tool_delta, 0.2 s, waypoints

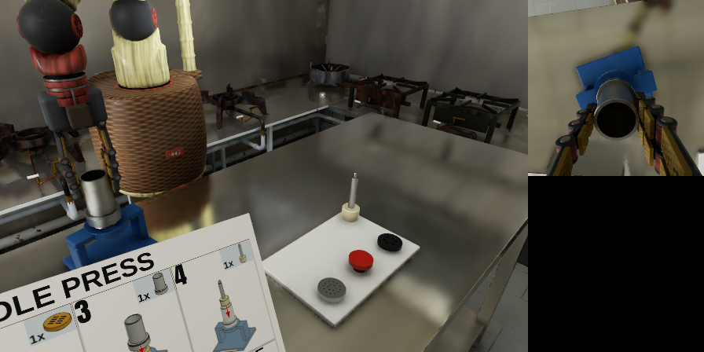R -326 332 579, 0 100 1, 80 0 60, 49. Base. Camera 518, 0 48 88, 100 1 0

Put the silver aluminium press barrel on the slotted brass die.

R500502505500500561491 B500500500
